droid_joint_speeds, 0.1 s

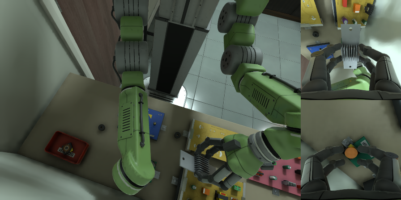R joints -20 40 25 29 38 -115 -84, 629 6 22, 0 0 -100, -79 61 0, 29, tips 19 -22 131, 18 23 131, -18 23 131, -18 -23 131. L joints 12 -12 81 57 82 -137 -126, 563 182 204, 34 -41 -85, 94 8 34, 38, tips 18 26 146, 18 -28 146, -18 -28 146, -18 26 146. Torso joints 741. Base. Camera 625 22 658, -41 -8 -91, -30 95 5

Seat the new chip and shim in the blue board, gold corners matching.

[0.01, 0.07, -0.15, -0.03, -0.09, 0.17, -0.09, 0.77, 0.000, 0.000, 0.000, 0.000, 0.000, 0.000, 0.000, 0.000, 0.000, 0.000, 0.000, 0.000, 0.00, 0.00, 0.00, 0.00, 0.00, 0.00, 0.00, 0.82, 0.000, 0.000, 0.000, 0.000, 0.000, 0.000, 0.000, 0.000, 0.000, 0.000, 0.000, 0.000, 0.000, 0.000, 0.000, 0.00]
